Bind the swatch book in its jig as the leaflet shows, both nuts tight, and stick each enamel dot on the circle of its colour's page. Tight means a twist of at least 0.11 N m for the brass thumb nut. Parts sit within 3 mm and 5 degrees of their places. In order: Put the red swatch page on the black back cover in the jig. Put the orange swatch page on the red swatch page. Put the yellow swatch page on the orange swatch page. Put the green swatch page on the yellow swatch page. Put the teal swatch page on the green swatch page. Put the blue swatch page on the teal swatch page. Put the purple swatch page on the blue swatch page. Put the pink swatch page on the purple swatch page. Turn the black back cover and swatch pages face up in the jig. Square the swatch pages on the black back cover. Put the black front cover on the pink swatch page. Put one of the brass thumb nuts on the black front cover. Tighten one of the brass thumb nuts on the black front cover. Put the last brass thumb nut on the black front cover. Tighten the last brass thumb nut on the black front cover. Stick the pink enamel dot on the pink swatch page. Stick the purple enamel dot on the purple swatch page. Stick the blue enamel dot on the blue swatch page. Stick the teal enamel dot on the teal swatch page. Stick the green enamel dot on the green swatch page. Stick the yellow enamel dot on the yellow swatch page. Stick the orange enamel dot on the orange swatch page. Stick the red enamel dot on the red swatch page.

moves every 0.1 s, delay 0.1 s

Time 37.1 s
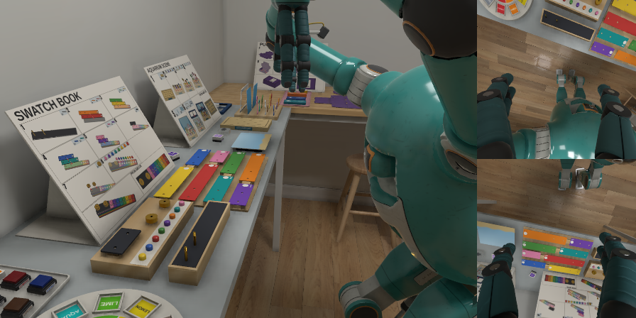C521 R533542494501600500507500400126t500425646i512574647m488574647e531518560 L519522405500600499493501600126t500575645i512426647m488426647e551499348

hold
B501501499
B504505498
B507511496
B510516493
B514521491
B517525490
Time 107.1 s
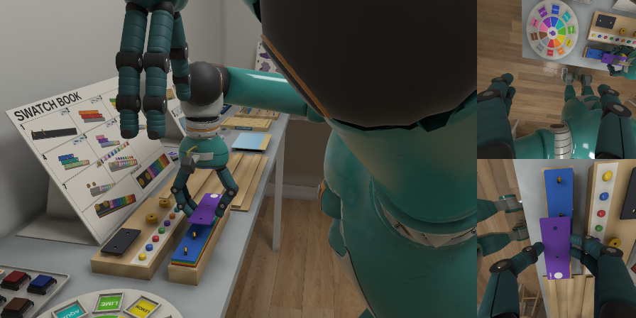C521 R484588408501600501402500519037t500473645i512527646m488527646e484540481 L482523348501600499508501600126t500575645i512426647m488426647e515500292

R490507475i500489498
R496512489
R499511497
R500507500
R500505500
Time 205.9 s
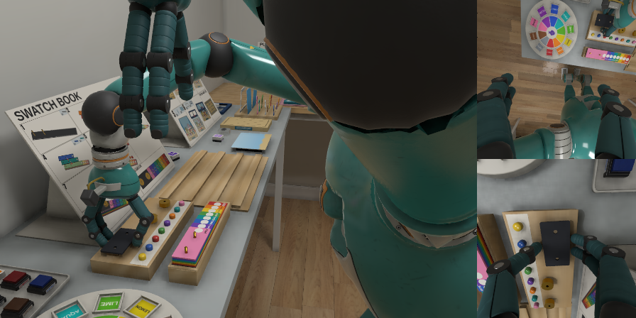C521 R446599402500600500401500516044t500469645i512530647m488530647e486522463 L483523349500600500509500600126t500575645i512426647m488426647e515500292

hold
Rt500505500i500495500m500495500
hold
hold
Rt500506499i500496499m500496499
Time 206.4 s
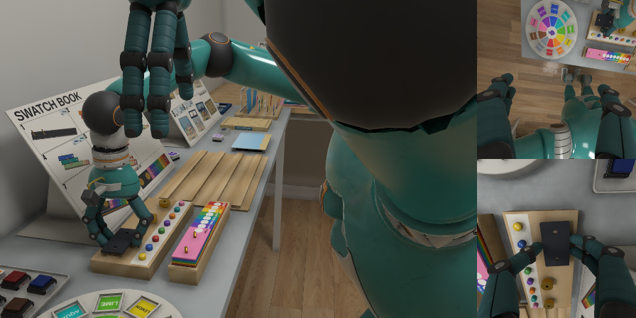C521 R447599402500600500401500515041t500470646i512527647m488528647e486522463 L483523349500600500509500600126t500575645i512426647m488426647e515500292

Rt500517495i500488497m500489497
Rt500526490i500481494m500482494
R499499500t500522493i500485496m500486496
R500493500t500515496i500490498m500490498
R500487500t500514496i500490497
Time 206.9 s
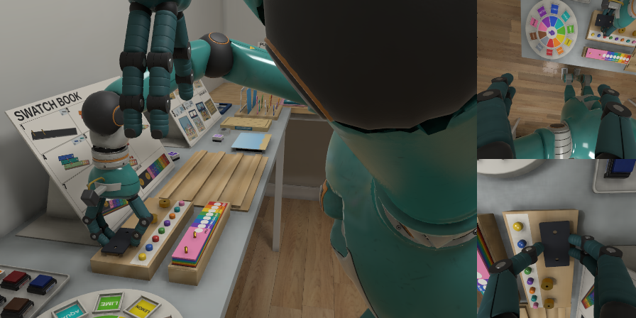C521 R446598402500600500401500515036t500472645i512526646m488526646e486522463 L483523349501600500509500600126t500575645i512426647m488426647e515500292

R500484500i500489497e504490500
R500488500e503491498
R500495500
hold
hold
hold
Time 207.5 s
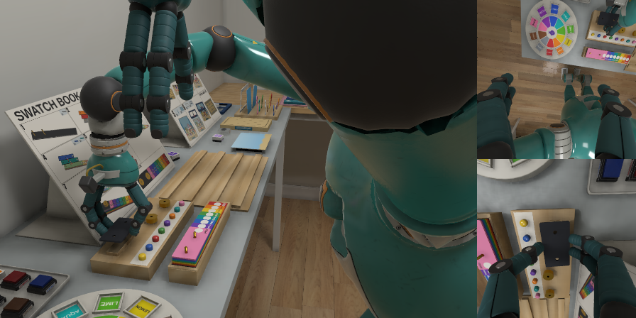C521 R446593402500600500401500515037t500472645i512526646m488526646e488519463 L483523349500600500509500600126t500575645i512426647m488426647e515500292

R503492499
R508485498
R522484496500501500500
R536488494500502500500
R542491493500503500500e510480508
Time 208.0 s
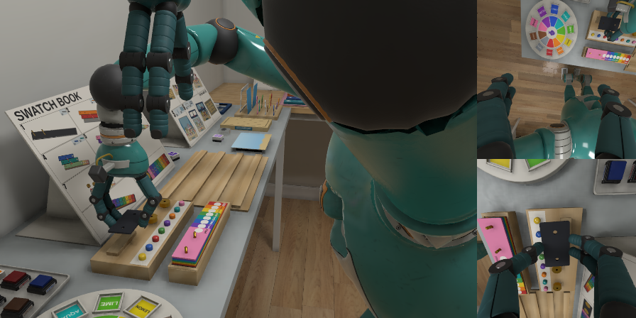C521 R453588401500600500401500516037t500472645i512526646m488526646e489515464 L483523349501600500509500600126t500575645i512426647m488426647e515500292

R541495493e509482504
R531497494500502499500
R520498496
R510500499
R503500500
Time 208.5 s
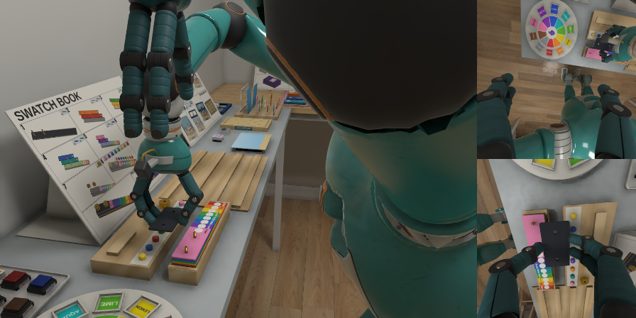C521 R470585399500600500402500520037t500472645i512526646m488526646e493507467 L483523349500600500509500600126t500575645i512426647m488426647e515500292

hold
hold
R505501497
R512503494
R518506492
R520509491
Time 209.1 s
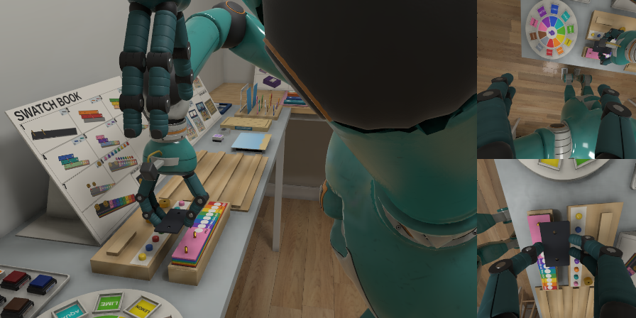C521 R473586398500600500402500520037t500472645i512526646m488526646e493507467 L483523349501600500509500600126t500575645i512426647m488426647e515500292

R514511494
R506511498e500500495
R502510500e500500496
R500507499e499502498
R500505500e498503499
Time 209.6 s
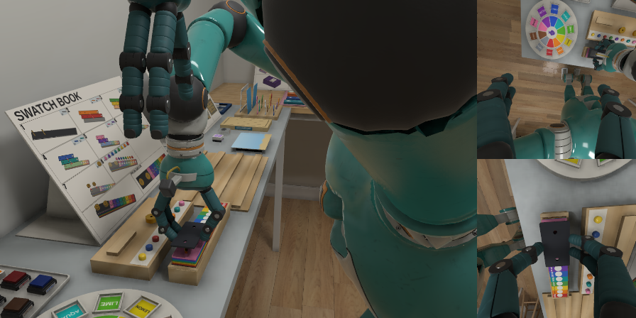C521 R479591395500600500402500520037t500472645i512526646m488526646e493507464 L483523349501600500509500600126t500575645i512426647m488426647e515500292

R499503500e499502500
R499501500e500500500
Re500500500
hold
hold
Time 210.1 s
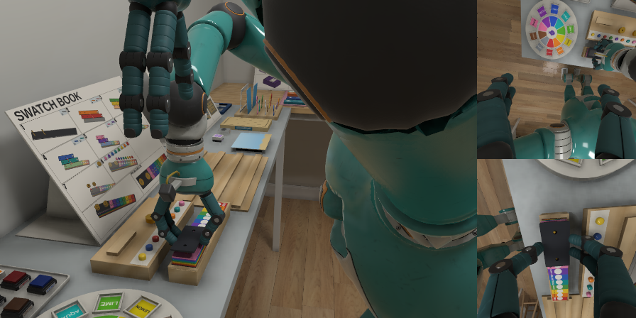C521 R479592395500600500402500520037t500472645i512526646m488526646e493507464 L483523349500600500509500600126t500575645i512426647m488426647e515500292

R501500501500501500500
hold
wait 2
R500500499
hold
hold
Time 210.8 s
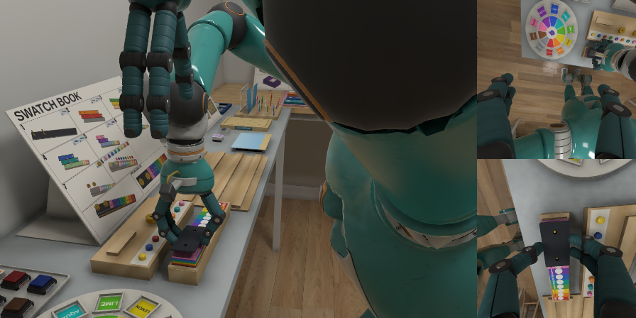C521 R480593395500600500402500520037t500472645i512526646m488526646e493507464 L483523349500600500509500600126t500575645i512426647m488426647e515500292

hold
R500502500
R500504500
R500505500
R500504500
R500502500
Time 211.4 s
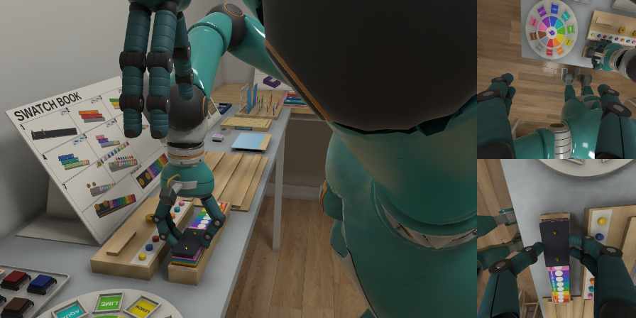C521 R480594395500600500402500520037t500472645i512526646m488526646e492508463 L483523349500600500509500600126t500575645i512426647m488426647e515500292

R500501500
hold
hold
R500501500
R500502500500499501500t500510498i500491498m500492498
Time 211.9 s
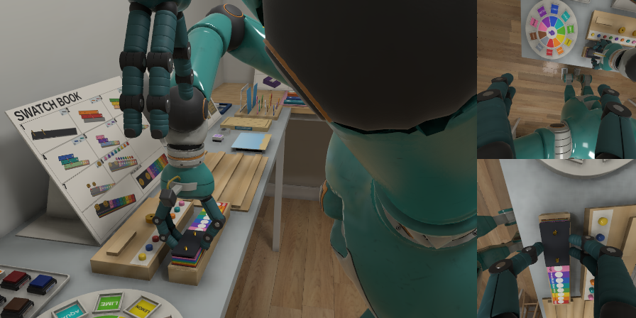C521 R480595395500600500402500520037t500472645i512526646m488526646e492508463 L483523349500600500509500600126t500575645i512426647m488426647e515500292

Rt500503499i500497499m500497499
R500500500500500500500t500499500i500501500m500501500
Rt500498500i500502500m500502500
Rt500497500i500503500m500504500
Rt500496500i500504500m500504500
Rt500494500i500507500m500506500
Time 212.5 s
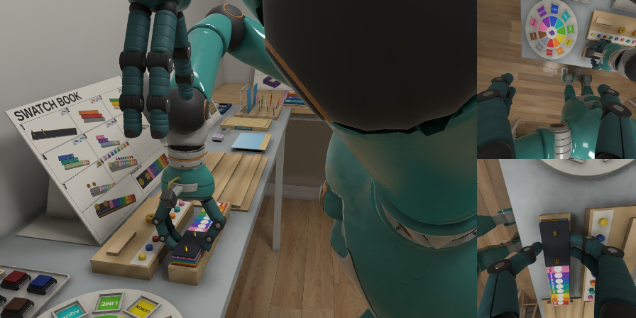C521 R480595395500600500402500520042t500469645i512528646m488529646e492508463 L483523349500600500509500600126t500575645i512426647m488426647e515500292

Rt500496500
hold
hold
hold
hold
R500496500
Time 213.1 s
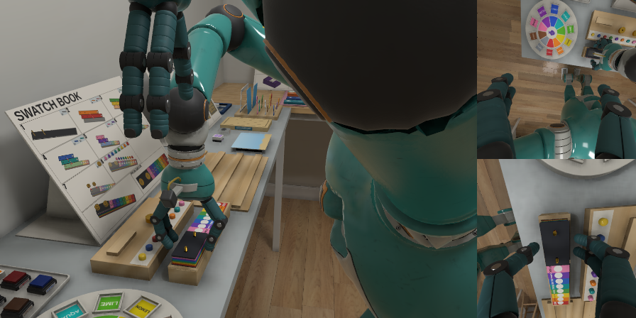C521 R480595395500600500402500520053t500465645i512535646m488534646e492508463 L483523349500600500509500600126t500575645i512426647m488426647e515500292

R500491500
R500486500
R501483500
R500484500
R499488501
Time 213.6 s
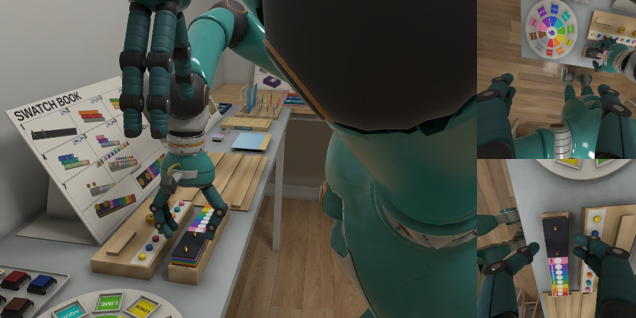C521 R480588395500600500402500520053t500465645i512535646m488534646e493506465 L483523349500600500509500600126t500575645i512426647m488426647e515500292

R493493509
R486498517500497500500t500504500i500496500m500496500
R481502524500480500500t500507500i500493500m500493500e498508521
R479505528500461500500t500508499i500494499m500494499e496515525
R477506529500453500500t500502500i500498500m500498500e495519526
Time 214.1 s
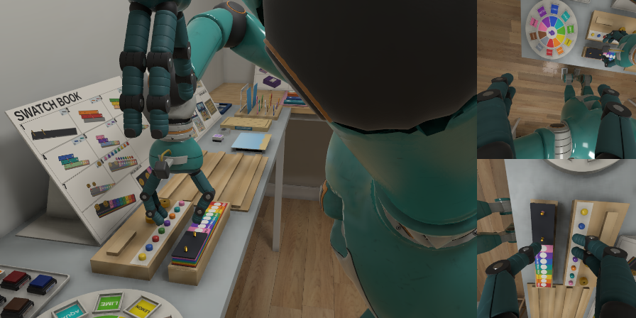C521 R473586403500600500400500499044t500469645i512531646m488530646e494507471 L483523349500600500509500600126t500575645i512426647m488426647e515500292

R477506529501452500500t500504500i500496500m500496500e496519524
R477505528501452500500t500503501i500496501e498517522
R478505528500452500500m500496500e499516520
R481505525500452500500t500506499i500495499m500495499e499516517
R485505520501452500500t500517495i500487497m500487497e499514513
